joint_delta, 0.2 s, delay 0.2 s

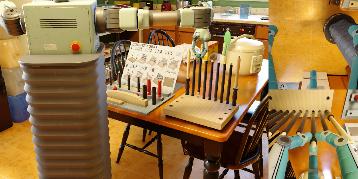R joints 76 95 -77 86 -123 107 112, 316 -657 299, 1 -1 -100, 90 43 0, 8, tips 0 -11 145, 10 6 145, -11 6 145. L joints 114 43 -98 91 -114 122 -83, 510 254 465, 0 0 -100, 0 -100 0, 142, tips 0 82 147, 71 -41 147, -71 -41 147. Torso joints 471. Base. Camera -1241 -328 712, 93 2 -36, 2 -100 -2

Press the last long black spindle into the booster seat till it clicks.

R493504490504514478511507t500521487i474486481m526484480 L500500500502500500501500 B500500500
